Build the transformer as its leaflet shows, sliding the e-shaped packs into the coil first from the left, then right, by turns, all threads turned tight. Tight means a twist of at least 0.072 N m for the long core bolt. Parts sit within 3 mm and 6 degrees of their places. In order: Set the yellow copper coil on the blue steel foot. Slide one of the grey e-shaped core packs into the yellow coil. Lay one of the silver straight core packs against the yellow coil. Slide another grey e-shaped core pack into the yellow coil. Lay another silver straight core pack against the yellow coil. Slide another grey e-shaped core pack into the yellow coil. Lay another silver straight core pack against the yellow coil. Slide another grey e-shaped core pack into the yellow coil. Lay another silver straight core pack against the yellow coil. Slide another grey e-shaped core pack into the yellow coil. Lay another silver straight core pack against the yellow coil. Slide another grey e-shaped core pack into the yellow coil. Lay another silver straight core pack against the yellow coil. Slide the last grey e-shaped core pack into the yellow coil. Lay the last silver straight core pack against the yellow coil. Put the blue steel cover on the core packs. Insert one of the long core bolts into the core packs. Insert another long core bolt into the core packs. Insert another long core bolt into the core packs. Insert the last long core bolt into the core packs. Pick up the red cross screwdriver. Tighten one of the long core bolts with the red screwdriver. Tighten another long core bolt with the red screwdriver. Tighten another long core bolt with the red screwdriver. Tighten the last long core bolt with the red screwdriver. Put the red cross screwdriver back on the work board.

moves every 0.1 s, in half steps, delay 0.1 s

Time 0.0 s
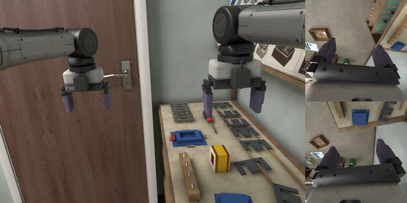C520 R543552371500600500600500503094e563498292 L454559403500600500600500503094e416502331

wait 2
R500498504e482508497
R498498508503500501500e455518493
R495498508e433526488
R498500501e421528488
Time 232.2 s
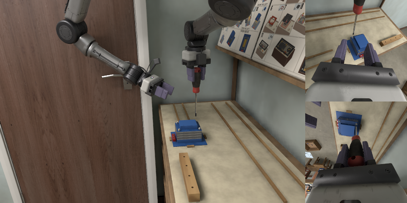C520 R541561470500600500586500551033e551488394 L515577482582536456453500412045e414509513

R502498500500390500500
R500502502500390500500
R498506500500390500500
R500510500500414500500
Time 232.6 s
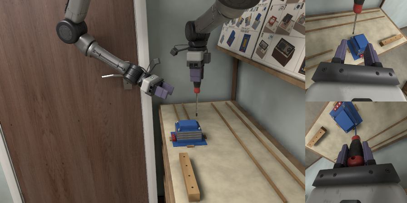C520 R541561471500600500524500597033e553482397 L515577482582536456453500412045e414509513

R500514500500456500500
R500512502
R498506500
hold
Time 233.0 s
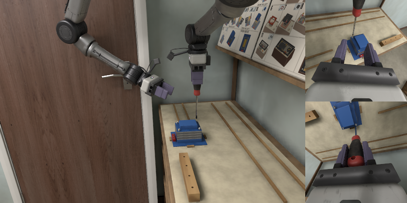C520 R541563471500600500505500600033e553482398 L515577482582536456453500412045e414509513

hold
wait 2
R500506502500512500500e498500502
R500512502500524500500
R498518502500520500500
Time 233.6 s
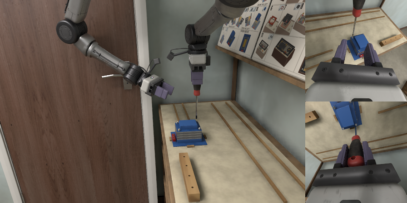C520 R541564471500600500510500599033e552483398 L515577482582536456453500412045e414509512

R498518500500516500500
R498512500500546500500
R500506500502588500500
R500506498502612500500e486528484
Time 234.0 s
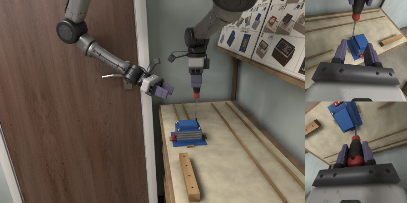C520 R541566471500600499537501593033e550487397 L515577482582536456453500412045e414509512

R500506498502616500500
R500506500502616500500
R500506498502616502500
R500506498502618502500e480534485
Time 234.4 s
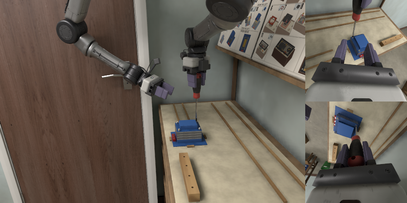C520 R541566471501600500593499536033e546493394 L515577482582536456453500412045e414509512

R498506498502616502500
R498506498500616502500
R498506498502618502500
R498506498502618502500e469534490
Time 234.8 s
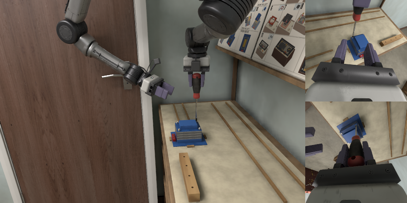C520 R541566471501600500589499454033e541500392 L515577482582536456453500412045e414509513

R498506498502616502500
R496506499502616502500
R496506499502616502500
R496506499502616502500e460532496
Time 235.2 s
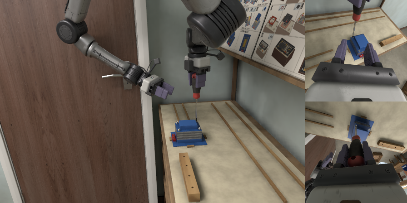C520 R541566470501600499526499403033e534506390 L515577482582536456453500412045e414509512

R498506500502618502500
R498506500502618502500
R496506499502610500500e455528502
R498506500502570500500
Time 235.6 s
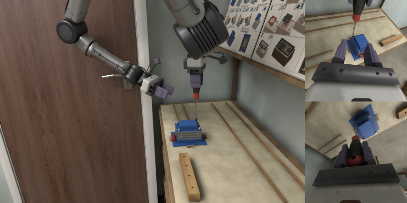C520 R541567470501600499446499416033e525512391 L515577482582536456453500412045e414509512

R498506500504528503500
hold
hold
R498500502502488500500
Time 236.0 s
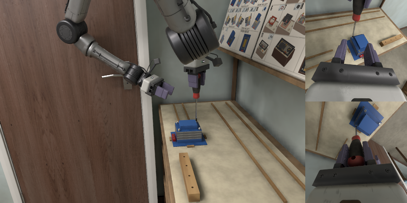C520 R541567470500600499429500429033e524513391 L515577482582536456453500412045e414509512

R498496502502470500500
R500496500502434502500
R500496500502402502500e543474494
R500498500502386502500
